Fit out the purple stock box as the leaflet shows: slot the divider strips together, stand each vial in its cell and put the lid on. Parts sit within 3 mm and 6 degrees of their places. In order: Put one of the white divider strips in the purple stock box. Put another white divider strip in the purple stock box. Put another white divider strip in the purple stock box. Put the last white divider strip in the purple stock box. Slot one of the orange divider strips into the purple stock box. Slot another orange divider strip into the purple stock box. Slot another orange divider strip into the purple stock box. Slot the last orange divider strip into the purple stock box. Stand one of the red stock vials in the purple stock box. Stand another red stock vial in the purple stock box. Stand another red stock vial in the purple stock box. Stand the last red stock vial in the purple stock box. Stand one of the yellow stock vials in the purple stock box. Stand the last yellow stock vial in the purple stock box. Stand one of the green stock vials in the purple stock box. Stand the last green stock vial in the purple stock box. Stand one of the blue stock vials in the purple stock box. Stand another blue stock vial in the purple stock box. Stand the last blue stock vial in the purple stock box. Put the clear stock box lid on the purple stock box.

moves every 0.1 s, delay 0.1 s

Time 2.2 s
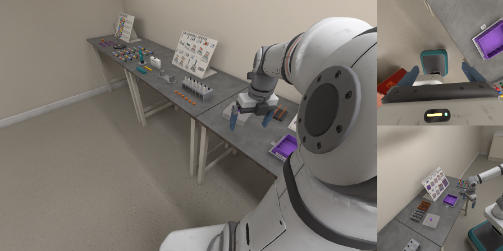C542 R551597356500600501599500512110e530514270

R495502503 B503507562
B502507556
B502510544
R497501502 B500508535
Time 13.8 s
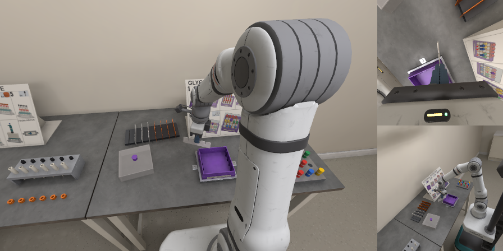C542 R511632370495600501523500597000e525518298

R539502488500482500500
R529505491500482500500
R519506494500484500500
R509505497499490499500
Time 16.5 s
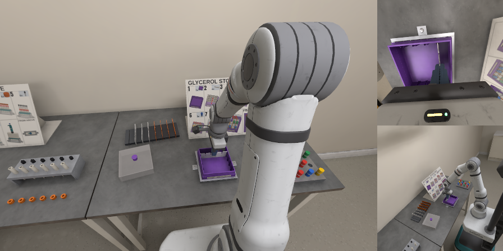C542 R527647364500600500491500600000e530520303

hold
hold
hold
hold
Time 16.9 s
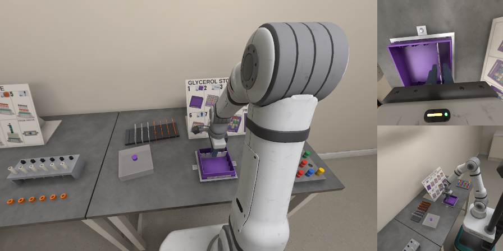C542 R527647364500600500491500600014e530520303

R499490500
R497474501
R487468505500505500500
R470475511500513500500
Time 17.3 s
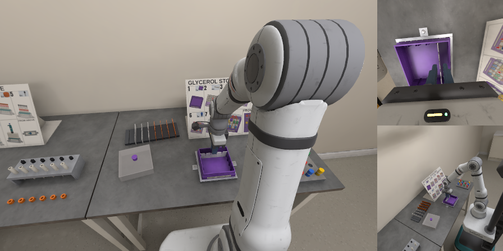C542 R526640365500600500492500600014e530518299

R457487516500517500500
R452495518500518500500
R451499517500519500500
R450501518500519500500
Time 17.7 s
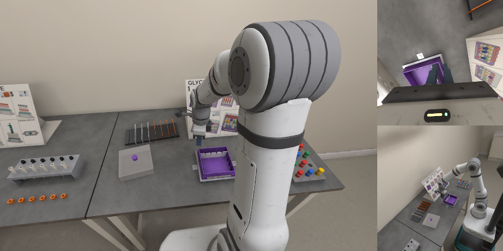C542 R508635372500600500517500599014e525519300

R450501518500519500500
R451500518500519501500
R451500517500519501500
R451500517500519500500
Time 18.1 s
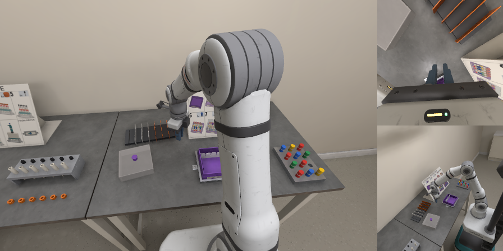C542 R486635380500600500544500590014e516523308

R451501518500519500500
R451501518500519501500
R451500517500519501500
R451500517501519500500
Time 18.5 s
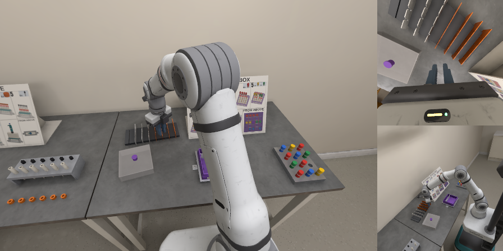C542 R465635388500600499568500573014e505530317

R451500518501519500500
R451500518500519501500
R453502517500518501500
R455505516500518500500
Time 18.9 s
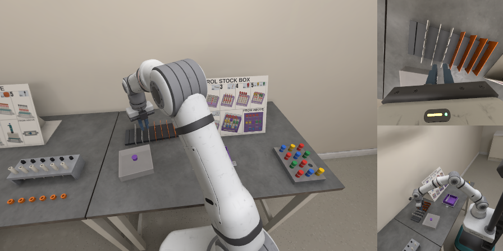C542 R443635396500600500586500551014e493540325

R464510513500519500500
R478517508501519500500
R490515503501515501500
R496507501
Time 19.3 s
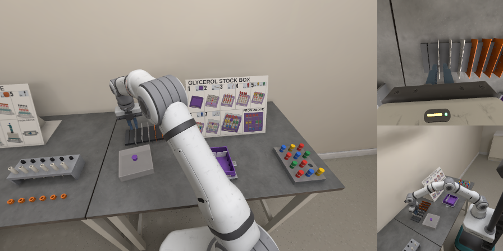C542 R430640401501600500597499525014e484551331

hold
R501500500500500500500
hold
R500503500
R500510500
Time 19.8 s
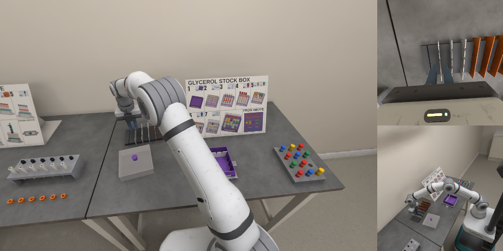C542 R430641401500600500598500522014e483552332

R501515499500501500500
R501516499
R500511500500500500486
R500506500
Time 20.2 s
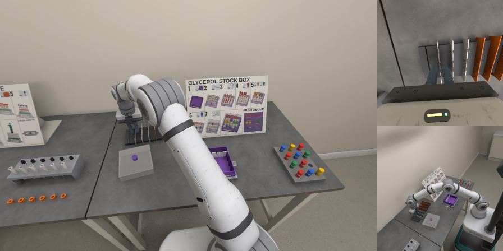C542 R430647401500600500598500521014e482554333

hold
R500500500
hold
hold
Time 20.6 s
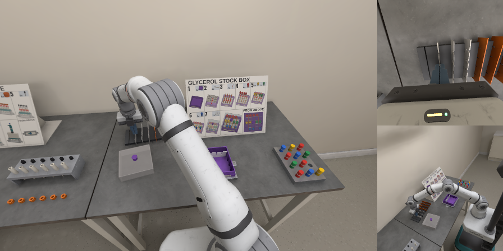C542 R430648401500600500598500521000e482555333

hold
hold
R500486500
R502472499500499500500
R512465494500495500500
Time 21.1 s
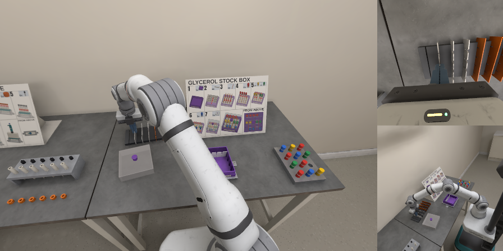C542 R430645401500600500598500521000e482554333

R524467490501489500500
R536479485501485500500
R543491482500483500500
R546498481500482500500
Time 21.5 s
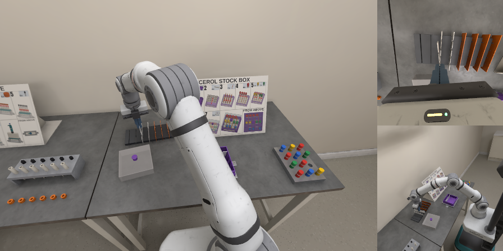C542 R442634396500600501592500538000e490542326

R547499480500482500500
R547499480500483500500
R546500481500483500500
R546500481500482500500
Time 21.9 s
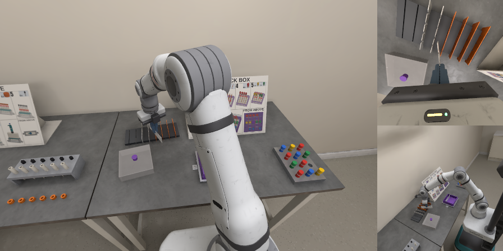C542 R462633387499600501579500561000e502531317

R547499480500482500500
R547499480500482500500
R546499480500482500500
R546499481500483501500
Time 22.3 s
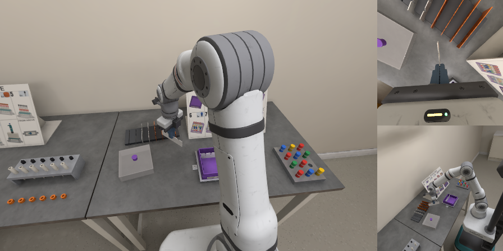C542 R482634378498600502559500580000e513523308

R547500481500483501500
R546500481500482500500
R546499480500482500500
R546499480500482500500
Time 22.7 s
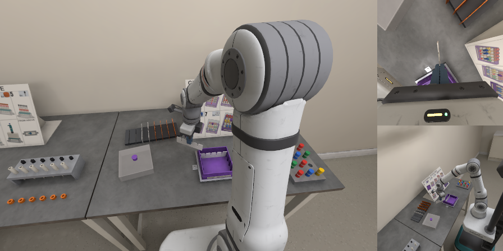C542 R502634369496600501536500593000e522519299

R546500480500482500500
R542501482500482500500
R536502485500482500500
R526504489500482500500
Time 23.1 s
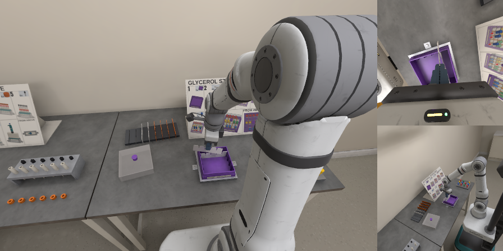C542 R521634361495600500510500600000e529516291

R517506493500484500500
R509505497500490500500
hold
hold
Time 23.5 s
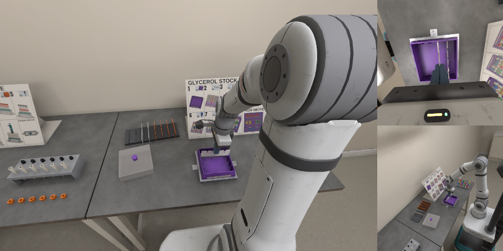C542 R528636358494600500490500600000e531516289

hold
R501502500
R502504500
R502505500
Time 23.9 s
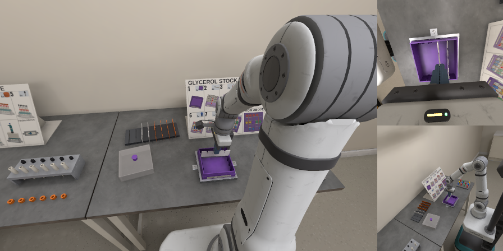C542 R528636358495600500491500600000e531516290

R502505500
R501506500
R500507500500500499500
R499509499500500497500
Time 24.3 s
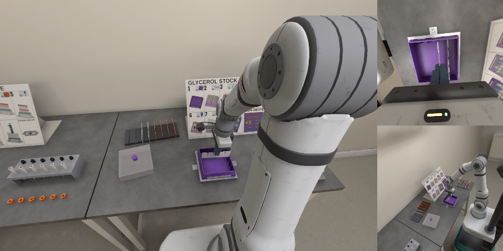C542 R529639358495600500491500600000e531516292

R498512499501500495500
R498516500501500496500
R499519500
R500513500
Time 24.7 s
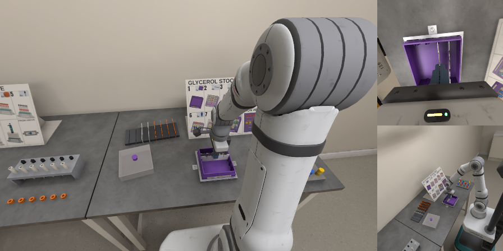C542 R528645358500600500491500600000e530517296

hold
R500501500
hold
R500501500500500500514
hold
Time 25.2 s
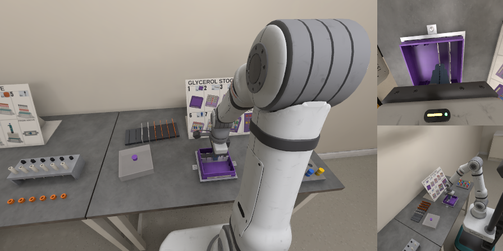C542 R528647358500600500491500600000e530518298

hold
hold
R500497500
R499482501
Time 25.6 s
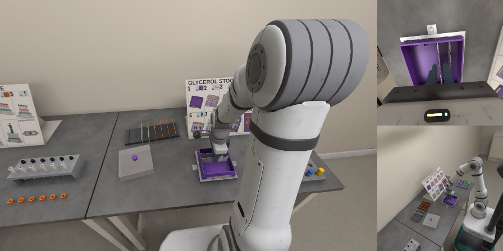C542 R528647358500600500491500600014e530518298

R494468503500502500500
R480470509500508500500
R466481517500515500500
R457492521499519500500
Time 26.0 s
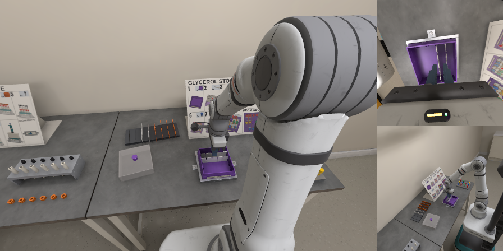C542 R524637360500600501496499600014e529516292

R455497521499519500500
R455500522500519500500
R455501522501519501500
R455501522501519501500
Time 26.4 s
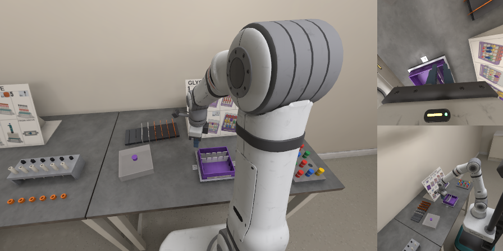C542 R505635369501600500524500597014e523519300

R455500521500519500500
R455500522500519500500
R455500522500519501500
R455500522500519501500
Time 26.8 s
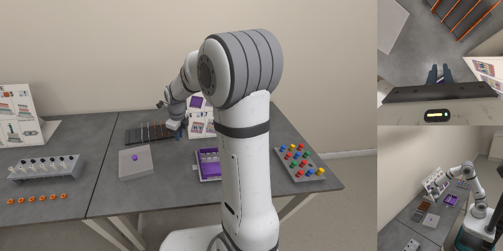C542 R486635379501600500551500586014e514524309

R455500521500519500500
R455501521501519500500
R455501521501519501500
R455500522500518501500
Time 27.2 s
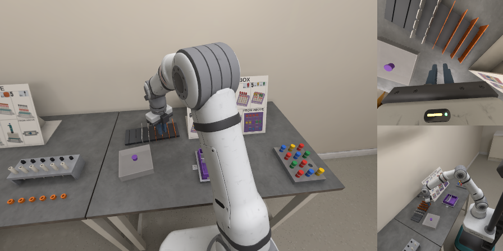C542 R466635389501600500573500568014e504531318

R455500522500518500500
R457503521501519500500
R460507518501519500500
R472513513500519501500
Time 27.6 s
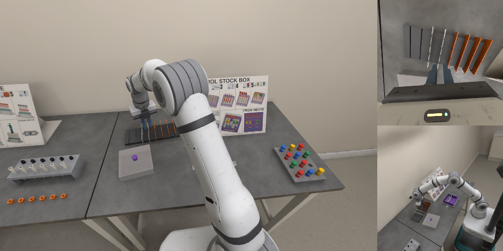C542 R446635399501600500590499544014e493542327

R485518508500517501500
R495512503501511500500
hold
hold
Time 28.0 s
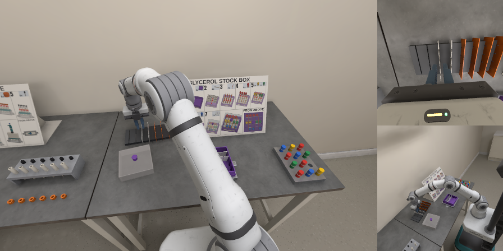C542 R438641403501600500598499522014e487549332

R500499500
R500501500
R500507500
R501514500500501501500
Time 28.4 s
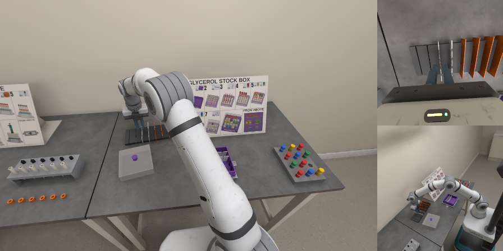C542 R438641403501600500598499522014e487549332

R500516500
R500513500500500500486
R500508500
R500504500
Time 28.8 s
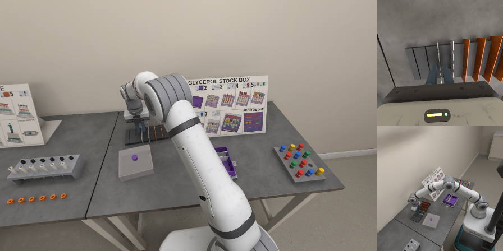C542 R438647403500600500598500521014e486551333

hold
hold
hold
hold
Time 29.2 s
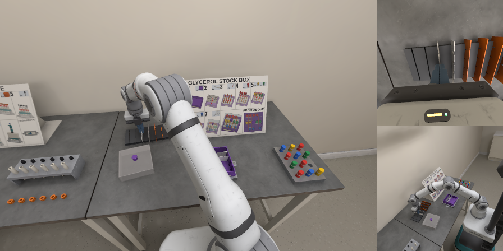C542 R438648403500600500598500521000e486552334

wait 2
R500486500
R502472499
R511465494500495500500
R522468488500489500500
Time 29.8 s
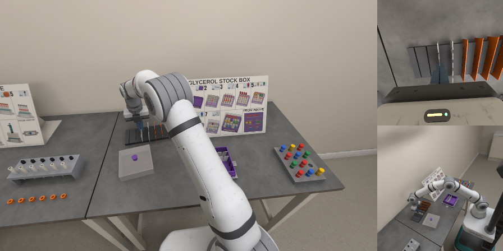C542 R438643403500600500598500521000e487549332

R533479482500485500500
R540491478500483500500
R542498477500482500500
R543499477501482500500
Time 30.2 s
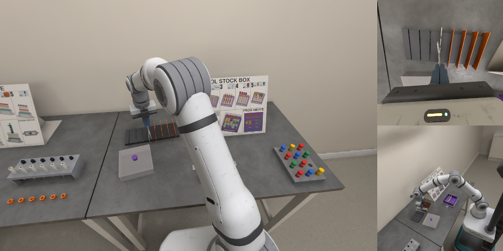C542 R451633395500600501591500541000e496537324

R543499477501483500500
R543499476500483500500
R543500476500482500500
R543500477500482500500
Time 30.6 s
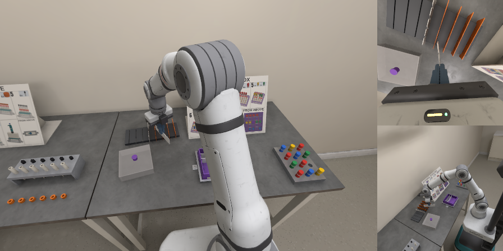C542 R470633385499600502577500564000e507527314

R543499477500482500500
R542499477500482500500
R542499476500483500500
R543500477500483501500
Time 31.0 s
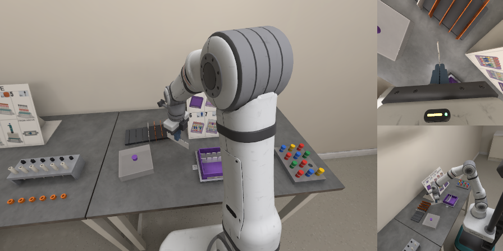C542 R489633374498600502557500582000e517521303

R543500477500482501500
R543499476500482500500
R542499476500482500500
R541500477500482500500
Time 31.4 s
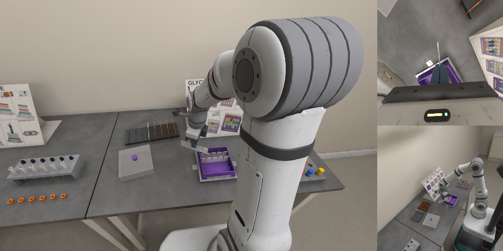C542 R507634364496600502533500594000e525517293

R539501479500482500500
R534502481500482500500
R526504486500482500500
R517506491499484500500
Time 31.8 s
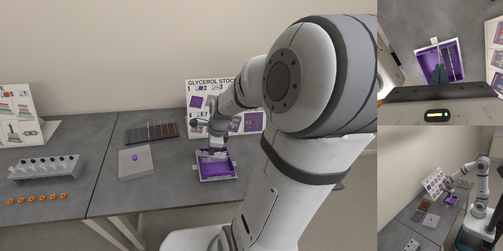C542 R524634354495600501506499600000e530515284

R508504496499490500500
R502502499
hold
R500500500500500499500
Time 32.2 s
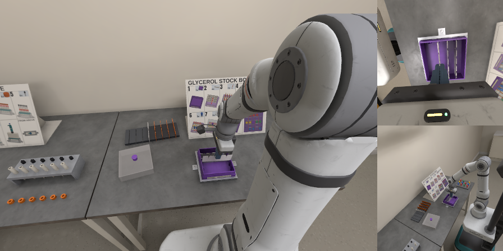C542 R529636352494600499491500600000e531515284

hold
hold
R500502500
R501504500
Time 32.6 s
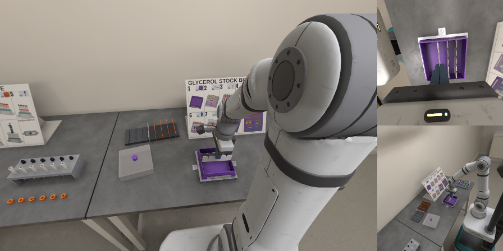C542 R529636352495600499491500600000e531515284

R502505500
R502505500
R501506500
R500507500
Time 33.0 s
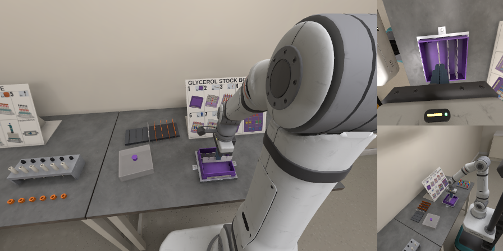C542 R529638352495600499491500600000e531515286

R499509500501500497500
R498511500501500495500
R499516500
R500520500500500499500
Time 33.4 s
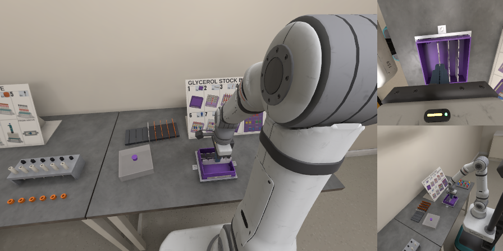C542 R529642352499600500491500600000e531516289

R500513500
hold
R500501499
hold
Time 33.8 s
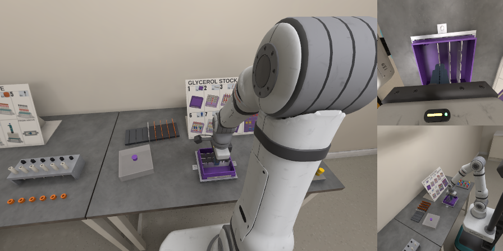C542 R529647352500600500491500600000e530517294

R500501500500500500514
hold
hold
hold
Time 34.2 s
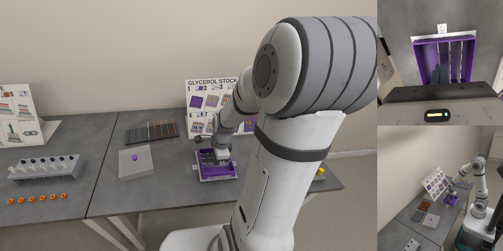C542 R529647352500600500490500600005e530517293

hold
hold
R500497500
R498482501
R495468503500502500500
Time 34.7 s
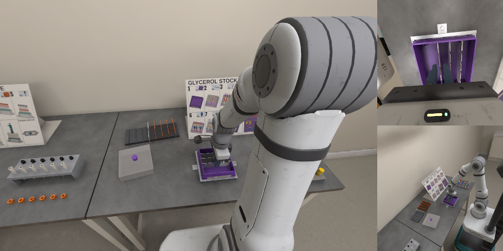C542 R529647352500600500491500600014e530517293

R482471511500509500500
R469482520500516500500
R461492525499518500500
R459497525500519500500
